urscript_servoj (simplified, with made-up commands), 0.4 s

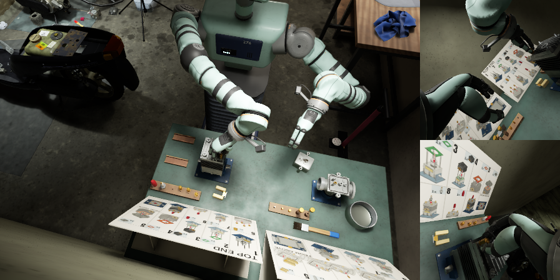R joints 123 8 -91 41 134 -134 163, 596 38 207, -1 0 -100, 48 -88 0, 8, tips 11 28 105, 20 49 105, 5 48 105. L joints 38 64 6 132 84 -92 60, 508 261 241, 41 -13 -90, -86 26 -43, 37, tips 12 -14 105, 17 -64 105, 4 -64 106. Torso joints 186. Base. Camera 933 94 969, -45 -12 -89, -24 97 -1
right: servoj([2.1421, 0.1380, -1.5916, 0.7195, 2.3351, -2.3334, 2.8470])
right: rq_move(230)
right: set_thumb([0.011, 0.028, 0.105])
right: set_index([0.020, 0.049, 0.105])
right: set_middle([0.005, 0.048, 0.105])
left: servoj([0.6713, 1.1180, 0.1010, 2.2980, 1.4626, -1.6084, 1.0497])
left: rq_move(137)
left: set_thumb([0.012, -0.014, 0.105])
left: set_index([0.017, -0.064, 0.105])
left: set_middle([0.004, -0.064, 0.106])
set_torso([0.186])
set_base([0.000, 0.000, 0.0000])

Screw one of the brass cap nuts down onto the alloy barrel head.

right: servoj([2.1447, 0.1241, -1.5982, 0.6950, 2.3465, -2.3470, 2.8591])
right: rq_move(185)
right: set_thumb([0.013, 0.020, 0.104])
right: set_index([0.020, 0.056, 0.105])
right: set_middle([0.005, 0.056, 0.105])
left: servoj([0.6694, 1.1176, 0.1035, 2.2982, 1.4635, -1.6071, 1.0480])
left: rq_move(138)
left: set_middle([0.004, -0.064, 0.105])
set_base([0.000, 0.000, 0.0003])
